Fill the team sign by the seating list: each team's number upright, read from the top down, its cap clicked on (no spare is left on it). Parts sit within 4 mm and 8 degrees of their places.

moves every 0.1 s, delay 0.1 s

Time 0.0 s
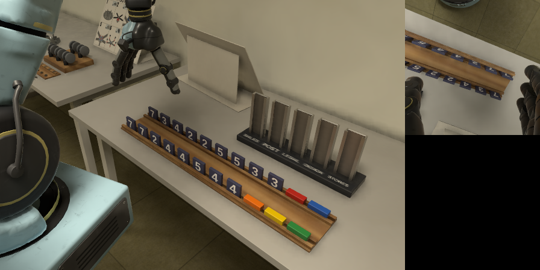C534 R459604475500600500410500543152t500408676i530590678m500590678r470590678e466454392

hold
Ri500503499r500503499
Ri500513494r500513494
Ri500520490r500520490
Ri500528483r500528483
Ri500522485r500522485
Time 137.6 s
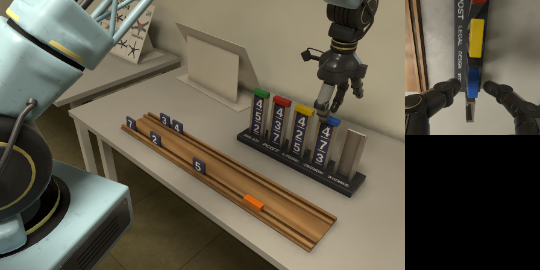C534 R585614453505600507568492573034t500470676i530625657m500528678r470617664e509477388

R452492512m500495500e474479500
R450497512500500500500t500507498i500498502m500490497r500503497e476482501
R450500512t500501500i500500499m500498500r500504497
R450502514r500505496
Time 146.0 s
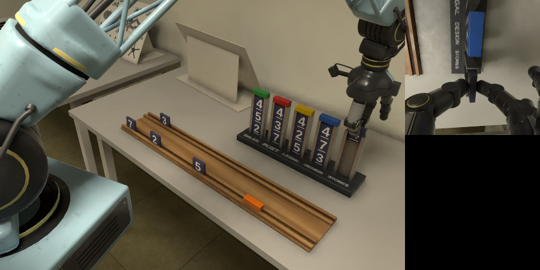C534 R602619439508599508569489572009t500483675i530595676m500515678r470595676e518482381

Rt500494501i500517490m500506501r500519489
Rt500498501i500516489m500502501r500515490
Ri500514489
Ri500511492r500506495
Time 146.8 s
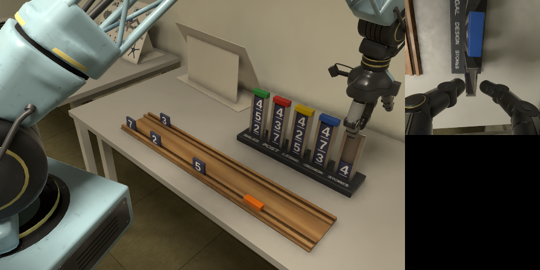C534 R602619439508599508569489572022t500476676i530624657m500522678r470621660e518482381

R493486500r500503497
R481482499i500500499
R467484499
R455491500i500501499
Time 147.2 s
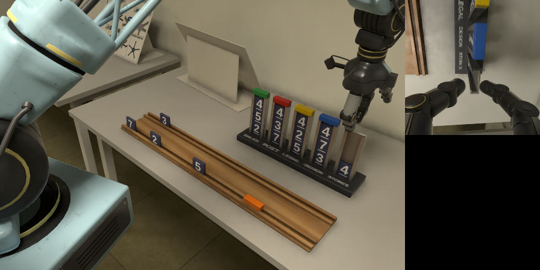C534 R596613438508599508569489572022t500476676i530623658m500522678r470624657e515478380

R448499500
R446503501
R446506501500500501500
R447510502
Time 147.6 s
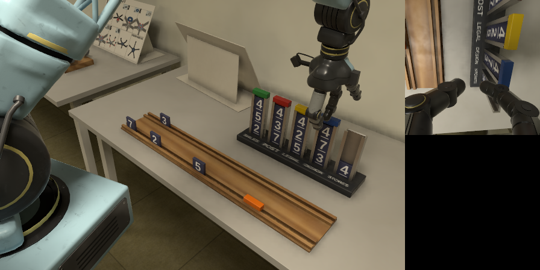C534 R574613439508599508569488572022t500476676i530625656m500522678r470625657e503467380

R448513502
R448514503
R448516504
R450517504
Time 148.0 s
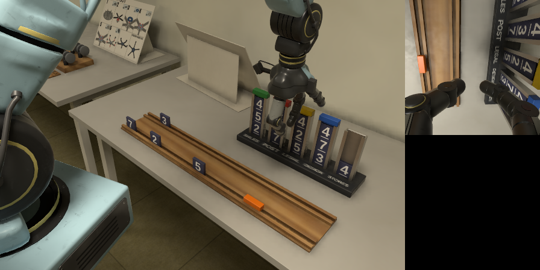C534 R551618440508599508569488572022t500476676i530625657m500522678r470625657e493461382

R451519505
R451521505
R451522506
R452524506
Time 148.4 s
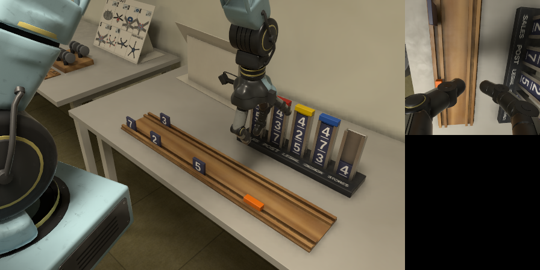C534 R529627442508599508569489572022t500476676i530625657m500522678r470625657e485460388

R453525507
R454527507500500500500
R457526507
R462524507
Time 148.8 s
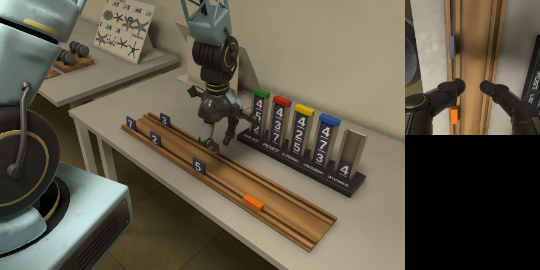C534 R509638444508599508569489572022t500476676i530625657m500522678r470625657e478463399

R471520506
R479515504
R488509503
R495503501
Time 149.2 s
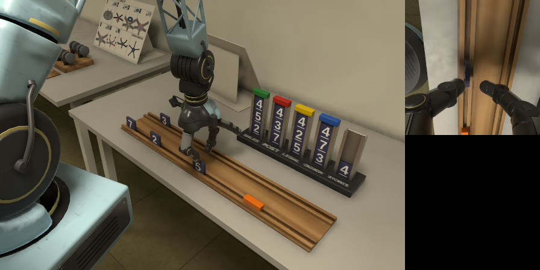C534 R498646447508599508569489572022t500476676i530625657m500522678r470625657e472468409

hold
hold
R500500500
R499505500t500501500m500499500
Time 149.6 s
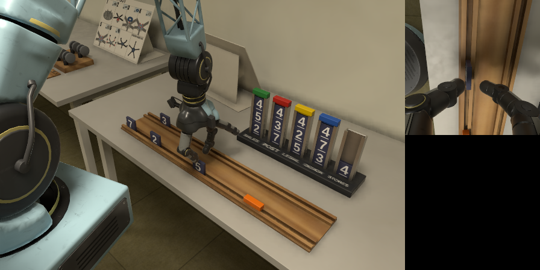C534 R497647447508599508569489572022t500476676i530625657m500522678r470625657e471468409

R497514499t500505498i500498502m500492497r500498502
R497518499501500500500t500501500i500499500m500498500r500501500
R499517500t500504500i500500499m500497500
R500512499t500503501i500501499m500498502
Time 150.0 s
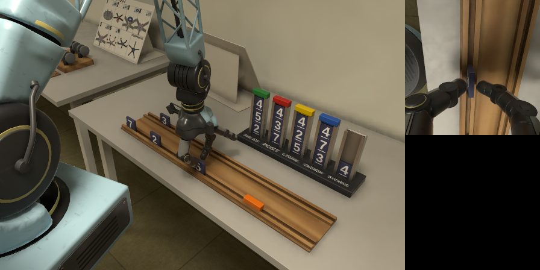C534 R496652447507599509569488572016t500479675i530623658m500518677r470625657e473472412

Rt500504500m500496500
Rt500505500m500495500
Rt500505500m500494500
Rt500504500
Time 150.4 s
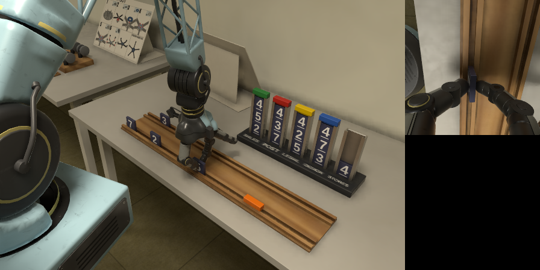C534 R496655447507599509569488572008t500483676i530625657m500514678r470624657e474474414

R500497500t500504498i500499501m500493497r500500499
R500491500t500512494i500494505m500480489r500497503
R504483499t500521489i500493506m500468481r500494505
R511476498t500523488i500492506m500466480r500492506
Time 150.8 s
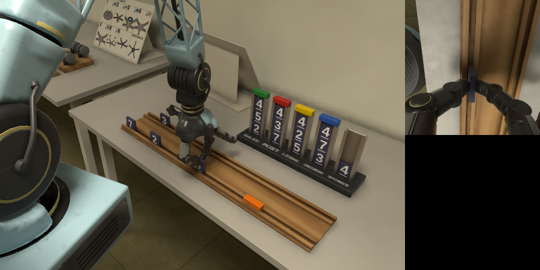C534 R496652447507599509569488572003t500485675i530622659m500511677r470621661e474473413

R521471496i500492506r500492506
R532470495t500522489i500492506r500492506
R539471494i500492505r500492505
R543473494i500492505r500492505
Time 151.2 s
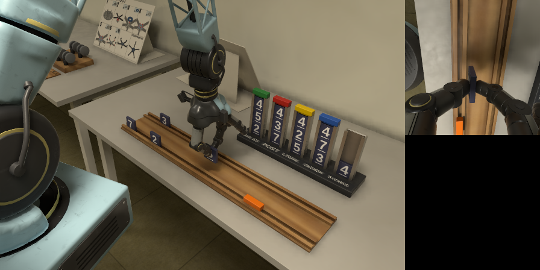C534 R507640445508599509569488572002t500486675i530612667m500511677r470612668e475465403

R544475494i500492505r500493504
R545477494i500492505r500493504
R545479494i500492505r500494503
R545480494i500493504r500495503
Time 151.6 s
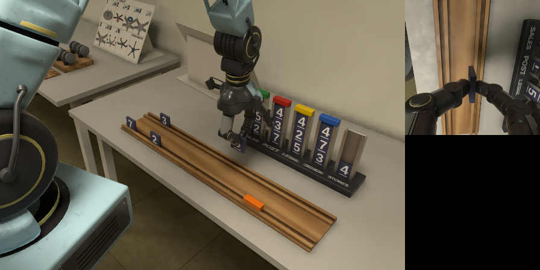C534 R526629442508599509569488572002t500486675i530602673m500511677r470602673e483461391

R546481495r500496502
R547481495
R547482495
R547483495i500499500r500498501
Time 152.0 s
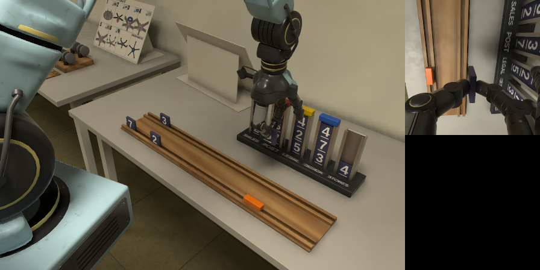C534 R546621440507599509569488572002t500486675i530597676m500511677r470598675e490461384

R547484495
R547485496
R548486496i500498500r500499500
R549487497499500499500
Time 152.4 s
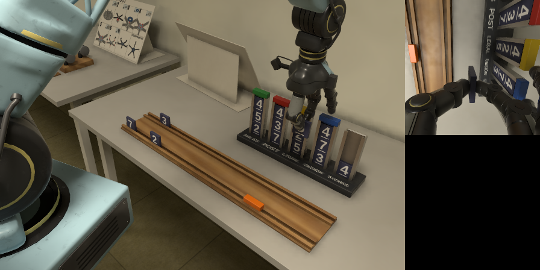C534 R567614438507599509569488572002t500486675i530596676m500511677r470596676e498463379

R549488498e522514495
R549490499e524516495
R547492499
R542495502
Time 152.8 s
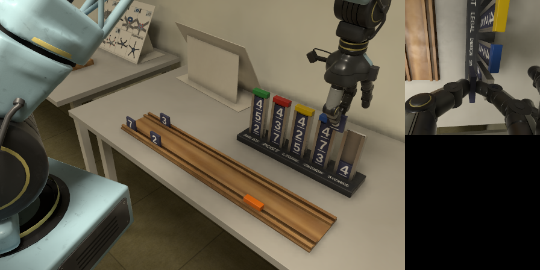C534 R589609437508599508569489572002t500486675i530594676m500511677r470596676e507469377

R533497503
R524499502
R514500502
hold
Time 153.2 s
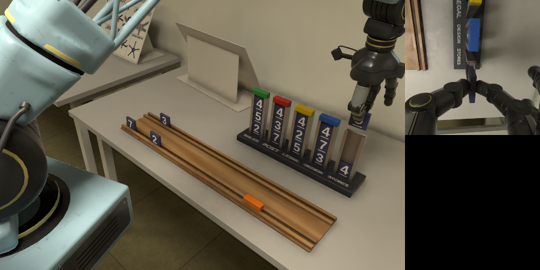C534 R602608438508599508569489572002t500486675i530594676m500511677r470596676e515476378

hold
R499500499
hold
R500500500
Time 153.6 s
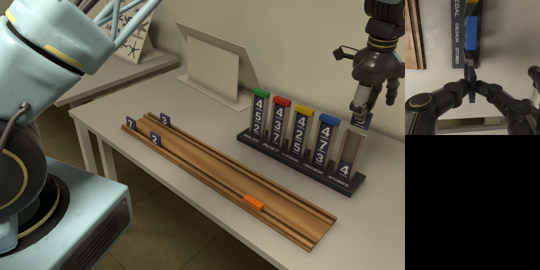C534 R602608438508599508569489572002t500486675i530594676m500511677r470596676e516477378

hold
R500500501
hold
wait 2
R499507500500500501500
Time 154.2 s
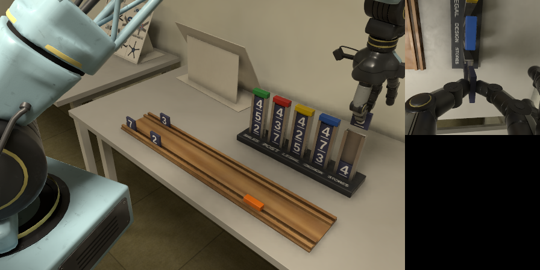C534 R602608439508599508569488572002t500486675i530594676m500511677r470596676e516477378

R498514501
R499517501500500501500
R499515500t500517493m500474487r500499500
R499516499t500506498m500491496
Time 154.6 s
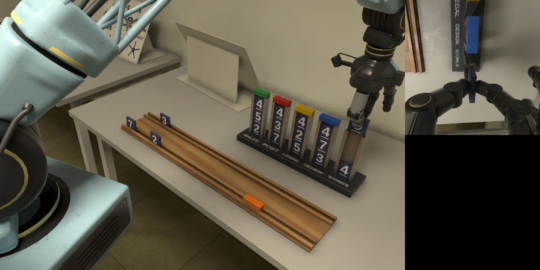C534 R602614439507599508569489572002t500486675i530594676m500511677r470596676e517480379

R500516500t500499500m500500501r500501500
R500510500m500501500r500501500
Rt500499499
Rm500500499
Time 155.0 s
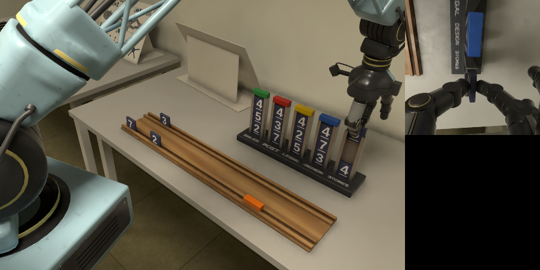C534 R602619439507599508569490572007t500484675i530594676m500514678r470596676e519483380

Rt500497500i500504498m500503499r500503498
Rt500493500i500512494m500508499r500512494
Rt500492501i500516491m500508500r500517490
Rt500495501i500520488m500505501r500516490
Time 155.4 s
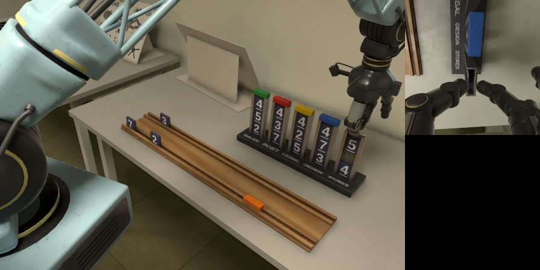C534 R602619439507599508569489572015t500480675i530601673m500518677r470603672e519482380

Rr500515489
Ri500510493r500512491
R500499500i500508494r500509493
R500495500i500507495r500505496
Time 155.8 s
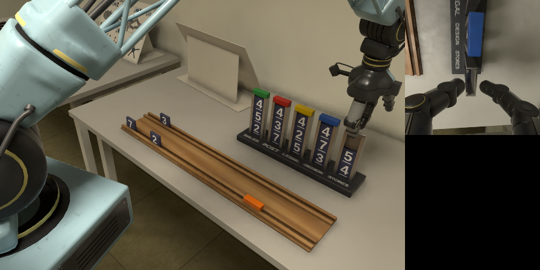C534 R602619439507599508569489572022t500476676i530618662m500521678r470621660e519482380

R498489501
R489483504
R478481508
R466484512
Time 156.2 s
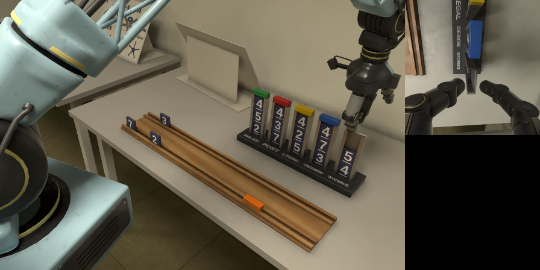C534 R599614440507599508569489572022t500476676i530625657m500521678r470624657e517480380

R457489515
R452494517
R451496517
R452499517
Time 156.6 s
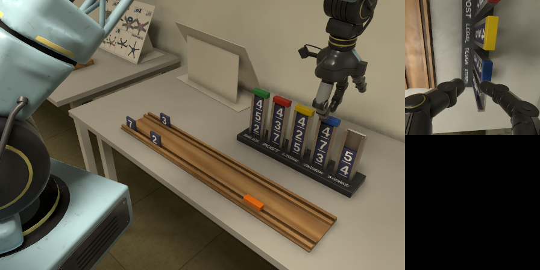C534 R580610446507599508569489572022t500476676i530624657m500521678r470624657e506470382

R452501518
R452503519
R453504520
R453505520
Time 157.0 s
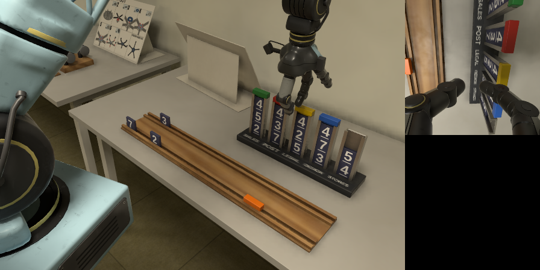C534 R559610454507599508569489572022t500476676i530624657m500521678r470624657e495465386

R454506520
R454508521
R454509522
R454509522
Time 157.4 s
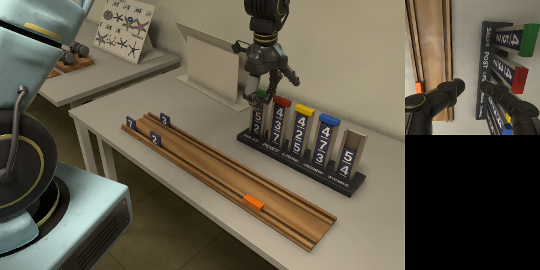C534 R539613463507599508569489572022t500476676i530624657m500521678r470624657e485462392

R455510522
R456511523
R456512524
R456514524
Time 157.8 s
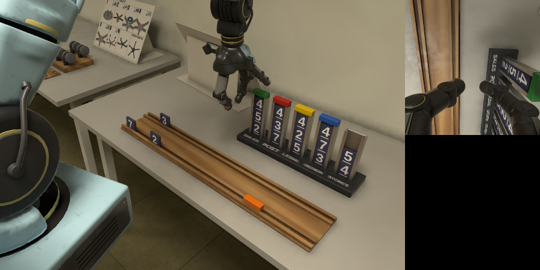C534 R519618473507599508569489572022t500476676i530624657m500521678r470624657e476463399

R457515524
R459515525501500499500
R459516526
R459518526
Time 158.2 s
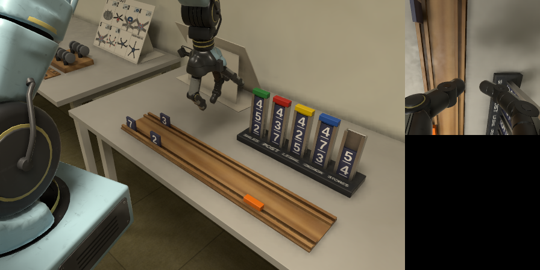C534 R501624484508599509569488572022t500476676i530624657m500521678r470624657e467466409

R461519527
R462519528
R463520528
R464522529
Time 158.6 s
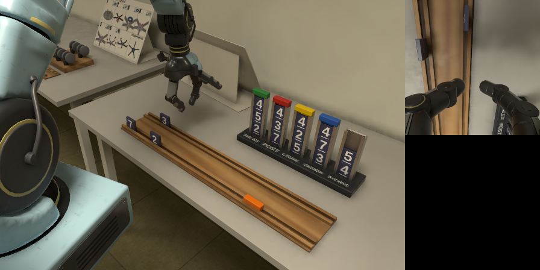C534 R483633496508599509569489572022t500476676i530624657m500521678r470624657e457473420

R466523529
R470522527
R475519523e489521518
R482514517
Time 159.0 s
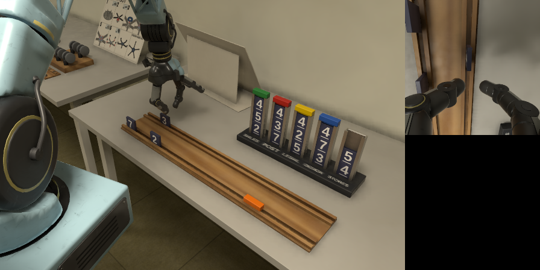C534 R469643508508599508569489572022t500476676i530624657m500521678r470624657e448483430

R488510512
R493505506
hold
hold
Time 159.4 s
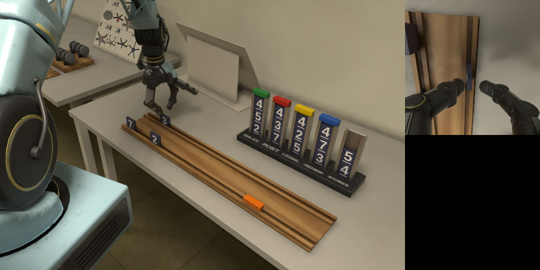C534 R465646512508599509569488572022t500476676i530624657m500521678r470624657e446488434

hold
hold
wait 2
R501500499
hold
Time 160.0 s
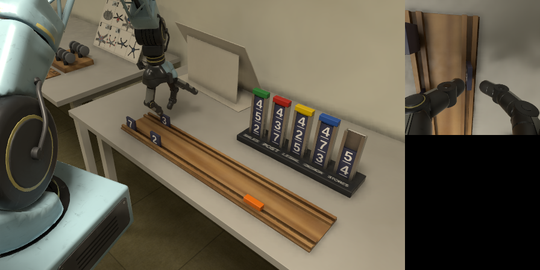C534 R465646512508599509569488572022t500476676i530624657m500521678r470624657e446488434

hold
hold
R499509500
R499519500t500505499i500499501m500493498r500498501
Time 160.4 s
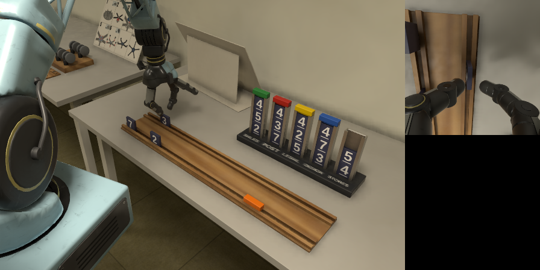C534 R465646512508599509569488572022t500476676i530624657m500521678r470624657e446488434

R499521500t500501500i500500499m500499500r500500499
R500516499t500504500m500496500r500501499
R500508499t500504500m500497501
Ri500503497
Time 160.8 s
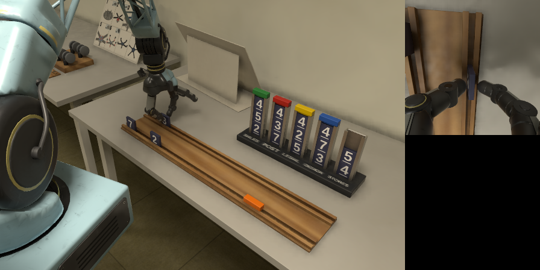C534 R465654512508599509569488572017t500478676i530622660m500519678r470624657e446493437

Rt500505500m500495500
Rt500504500m500495500
Rt500504500m500495500
R500499500t500502499m500496498
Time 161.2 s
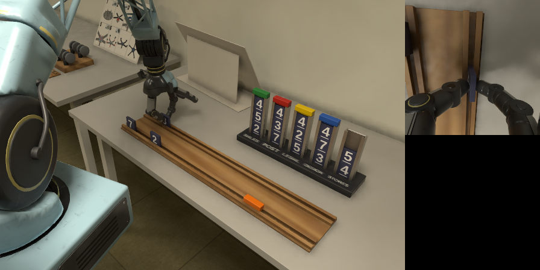C534 R465655512508599509569488572007t500483676i530620661m500514678r470625657e446493438

R500493500t500510496i500502498m500483492r500495504
R501486499t500519491i500498502m500471484r500493506
R506478495t500523488i500494504m500466480r500493506
R514473490i500493505r500492506
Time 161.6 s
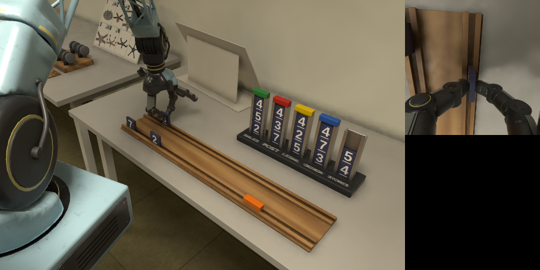C534 R465652512508599509569488572003t500485675i530618663m500511677r470621660e446491436

R524469483t500523489i500493505r500492506
R531469478t500522489i500492505m500466481r500492506
R536471475i500492505r500492505
R538474474i500493505r500492505
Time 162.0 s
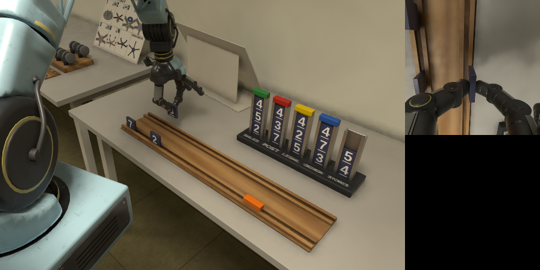C534 R474639505508599509569488572002t500486675i530610669m500511677r470612667e451480428

R539476474i500493504r500492505
R539477474499500500500i500496502r500492505
R540478474i500501499r500493504
R540480474i500499500r500496502
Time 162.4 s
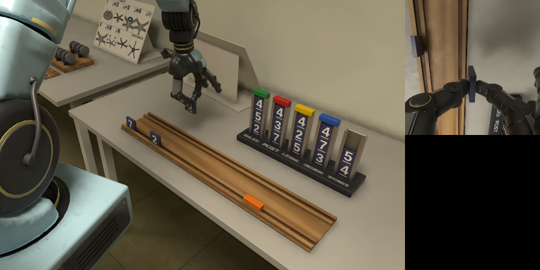C534 R491628494508599509569488572002t500486675i530601674m500511677r470602673e460471417

R541481474
R542482474i500496502r500498500
R543483474i500496502
R543484473r500497501
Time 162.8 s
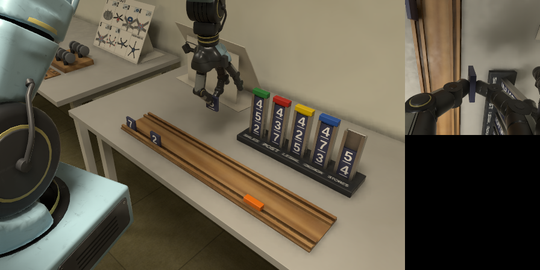C534 R509620483508599509569488572002t500486675i530600674m500511677r470598675e469465407

R543484474
R543485475
R543487475
R544487475
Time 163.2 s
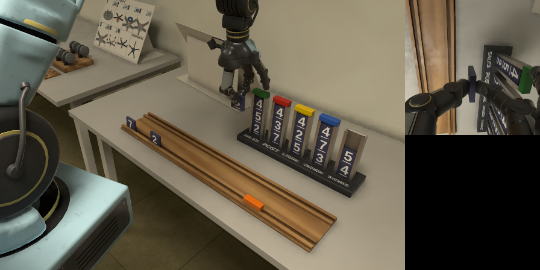C534 R528613471508599509569488572002t500486675i530597676m500511677r470595676e478462397

R545488475
R546489475
R546491476
R546492477
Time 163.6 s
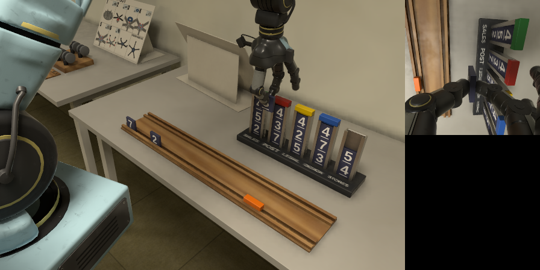C534 R547608461508599509569488572002t500486675i530597676m500511677r470595676e486461389

R546493477
R547495478
R548497479e526511487
R548499479
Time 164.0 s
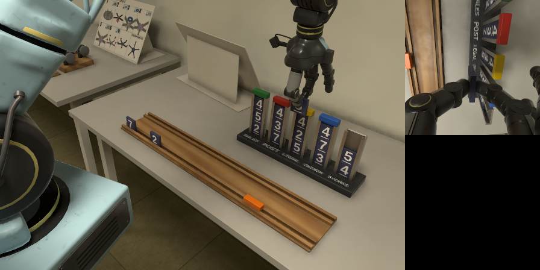C534 R567605451508599509569488572002t500486675i530597676m500511677r470595676e495464384

R549500480
R548503483
R544506486
R538507489
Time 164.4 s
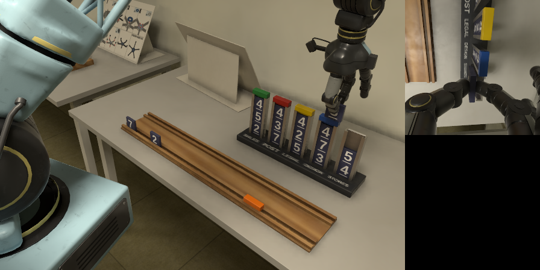C534 R588605442507599508569489572002t500486675i530597676m500511677r470595676e507470379

R528506492
R519505496
R509502498
hold
